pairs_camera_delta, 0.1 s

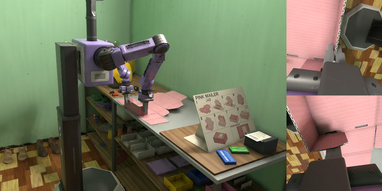R 13 103 1698, -5 94 33, 88 -11 46, 0. L -118 49 1839, 7 99 9, -88 11 -46, 7. Base. Camera 649, 4 -95 -30

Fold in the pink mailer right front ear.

R: position x=-23 y=-11 z=+32 rotation rx=+3.2 ry=-0.4 rz=+1.6 | L: position x=+0 y=+0 z=-1 rotation rx=-0.1 ry=+0.5 rz=+0.2 grip=-7 | base forward=+0 left=+0 turn_left=+0.0
